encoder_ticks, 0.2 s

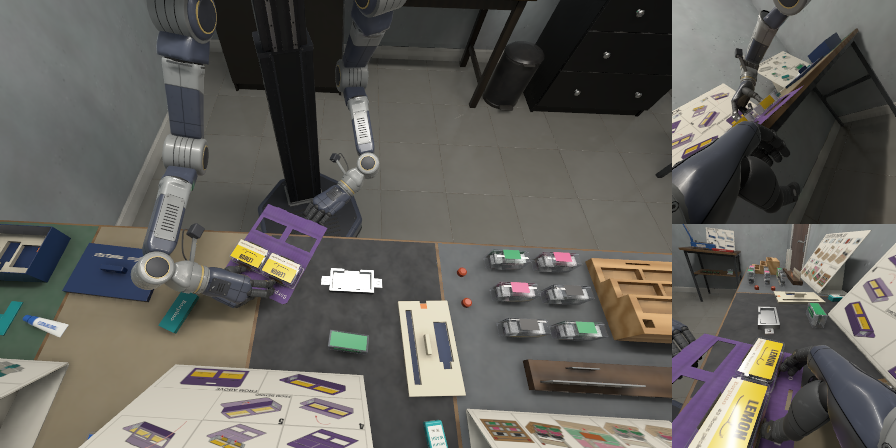R joints 33 37 -23 51 62 -91 -54, 507 -216 818, -33 39 -86, 70 71 5, 74, tips 16 2 125, 23 90 125, 7 91 125, -10 41 65, -21 40 59. L joints 17 -16 -21 82 72 -54 -103, 336 -32 733, 22 -46 -86, -36 78 -51, 37, tips 15 -21 124, 21 -73 125, 4 -73 125, -12 -73 122, -27 -75 109. Torso joints 615. Base. Camera 819 -100 1570, -47 14 -87, 27 96 1
2427,2472,1792,2625,2758,1018,1439,74,16,2,125,23,90,125,7,91,125,-10,41,65,-21,40,59,2238,1864,1806,2982,2870,1436,874,37,15,-21,124,21,-73,125,4,-73,125,-12,-73,122,-27,-75,109,615,0,0,2048

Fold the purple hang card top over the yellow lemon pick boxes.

2426,2467,1792,2620,2757,1024,1433,55,16,15,125,23,84,125,6,84,124,-10,41,63,-21,40,56,2142,1873,1866,2982,2896,1462,885,37,15,-21,124,21,-74,125,4,-72,125,-12,-73,122,-27,-75,109,615,0,0,2048
